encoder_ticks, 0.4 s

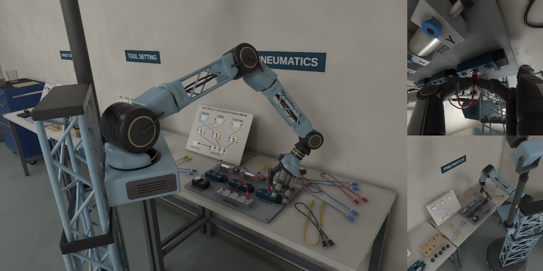R joints -28 71 -24 80 -146 -77 -95, 621 182 68, -64 6 -76, -9 -100 0, 5, tips 0 -16 159, 30 102 174, 0 12 161, -30 94 176. Torso joints 662. Camera 58 -880 795, 23 90 -37, 96 -27 -6
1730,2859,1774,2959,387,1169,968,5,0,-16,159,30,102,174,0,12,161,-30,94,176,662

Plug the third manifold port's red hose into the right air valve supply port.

1732,2868,1775,2954,389,1174,968,0,0,0,148,30,107,171,0,-13,143,-30,94,176,662
